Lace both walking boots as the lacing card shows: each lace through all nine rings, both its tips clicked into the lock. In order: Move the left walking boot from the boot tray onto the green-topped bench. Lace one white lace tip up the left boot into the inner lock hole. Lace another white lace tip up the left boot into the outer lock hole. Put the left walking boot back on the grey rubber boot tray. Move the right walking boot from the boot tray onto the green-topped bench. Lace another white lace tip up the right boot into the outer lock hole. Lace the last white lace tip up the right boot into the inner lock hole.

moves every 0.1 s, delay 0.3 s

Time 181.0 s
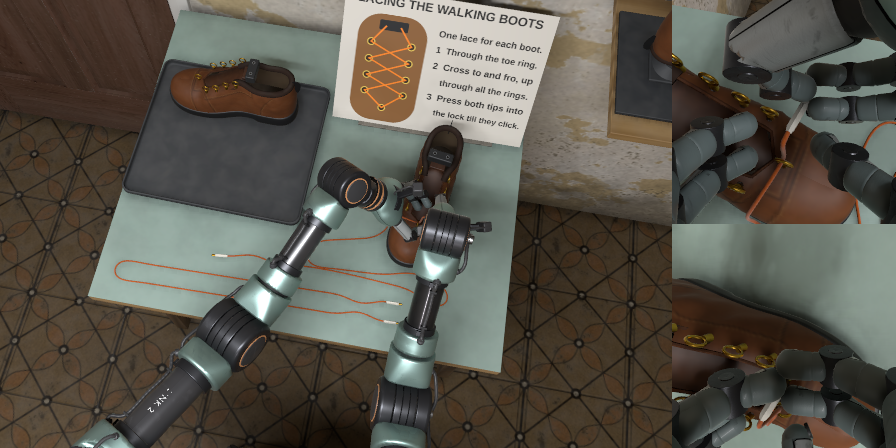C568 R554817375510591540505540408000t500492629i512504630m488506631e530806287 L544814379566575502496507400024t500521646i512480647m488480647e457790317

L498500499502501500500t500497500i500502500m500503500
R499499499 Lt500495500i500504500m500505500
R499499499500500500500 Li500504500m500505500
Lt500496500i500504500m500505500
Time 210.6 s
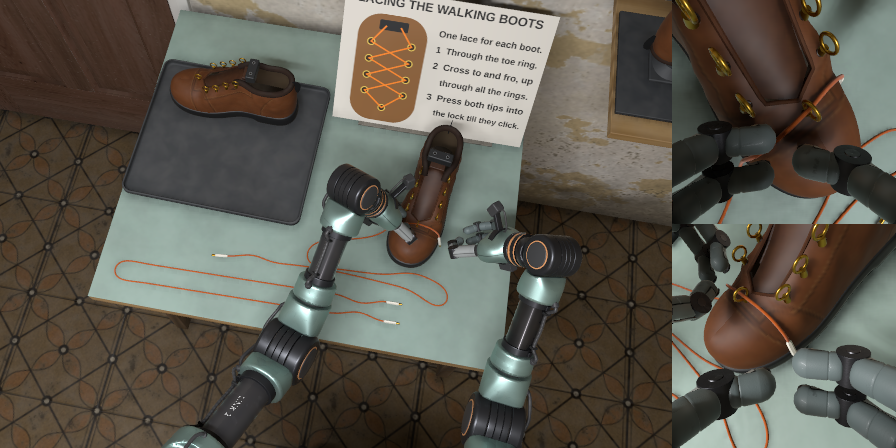C568 R563816368454578543585524547009t500487630i512513630m488513630e568814280 L537826379544590505547482413009t500513629i512487630m488487631e479811315

hold
hold
Lt500496500i500504500m500505500
Lt500495500i500505500
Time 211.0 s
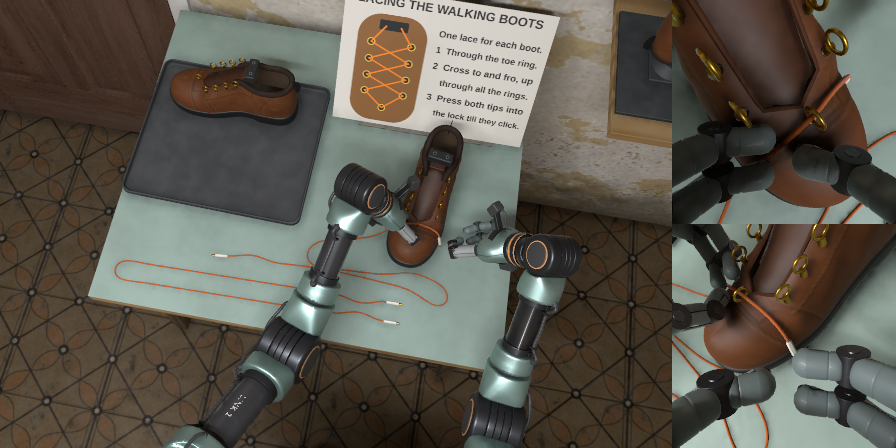C568 R563816368454578543585524547009t500487630i512513630m488513630e568814280 L538828379542590505547482413009t500513629i512487630m488487631e479811314

Li500505500m500506500
Lt500496500i500505500m500506499
Lt500496500i500505500m500506499
L499498499i500505500m500506500
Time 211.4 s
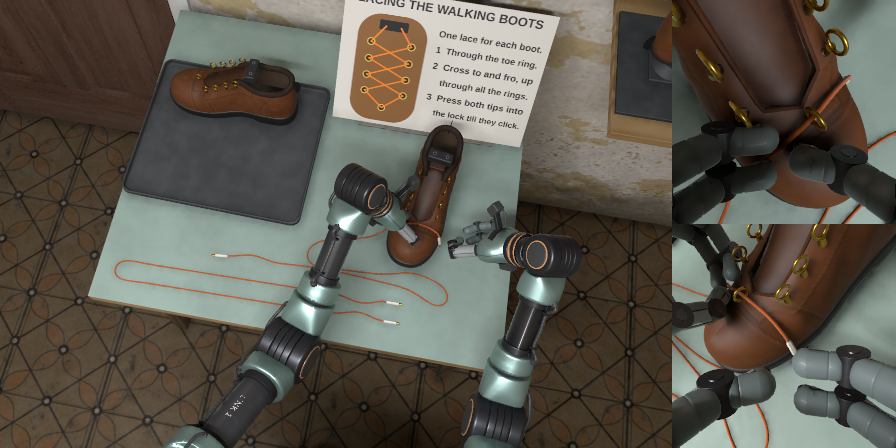C568 R563816368454578543585524547009t500487630i512513630m488513630e568814280 L538828379542590505547482413002t500510629i512491631m488491631e479811314

L497497500t500496500i500505500m500505500
L495497501t500496500i500505500m500504500
L493497501t500498499i500501499m500501499
L492497501t500498498i500503498m500504498
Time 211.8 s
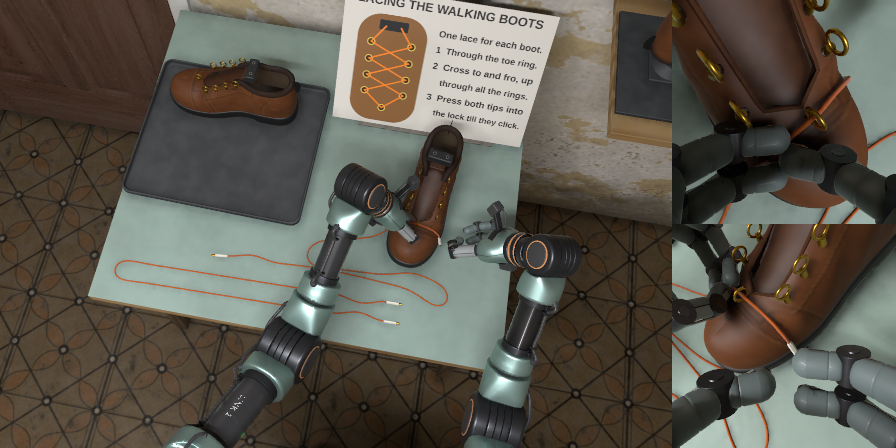C568 R563816368454578543585524547009t500487630i512513630m488513630e568814280 L538827379542590505547482413000t500506630i512495631m488496631e479811314

L491498502t500495496i500504497m500506497
L491499502i500505497m500506497
L492498502
L492498501
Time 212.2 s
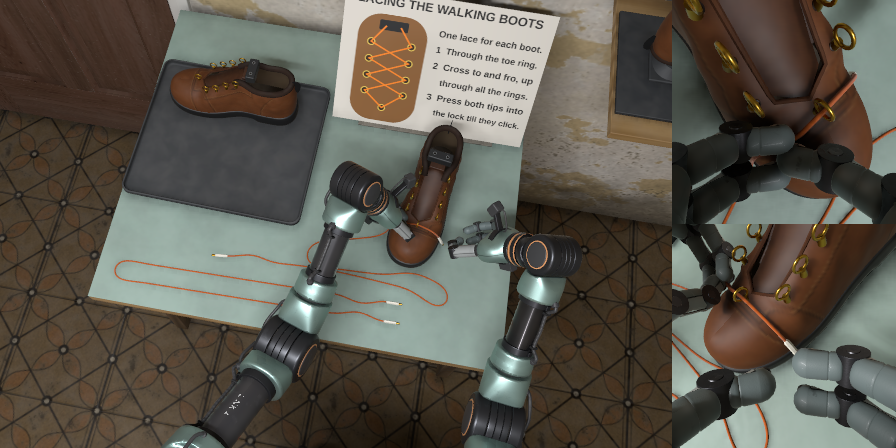C568 R563816368454578543585524547009t500487630i512513630m488513630e568814280 L535826380542590505547482413000t500505630i512498631m488497631e477811315

L493498501
L494499501t500501500i500497500m500498499
L496499500
Li500498500
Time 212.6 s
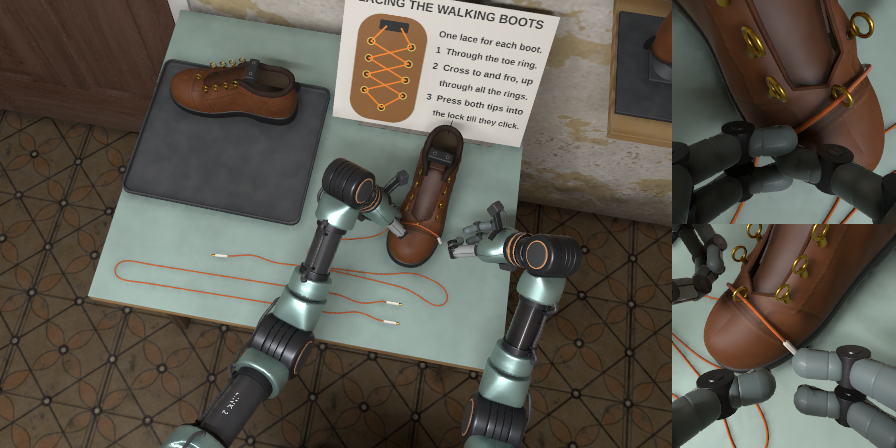C568 R563816368454578543585524547009t500487630i512513630m488513630e568814280 L532826382543590505547482413000t500505630i512499630m488498631e476811316

Lt500499499i500500499m500500499
Lt500498499m500501499
hold
Li500501500
